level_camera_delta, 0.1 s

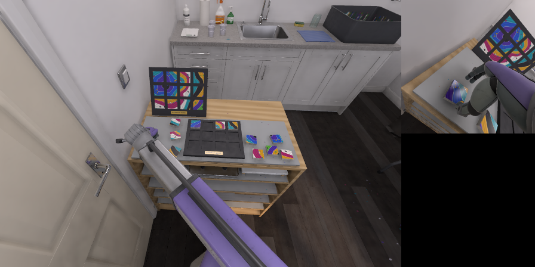R -257 688 524, 1 100 1, -4 -1 100, 60, tips 15 10 122, 24 85 123, 6 85 123, -9 32 78, -18 32 70. Base. Camera 751, 0 76 65, 100 0 0

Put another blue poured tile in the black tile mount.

R494507498499497500501t500500500i500500500m500500500r500499499l500501501 B500500500
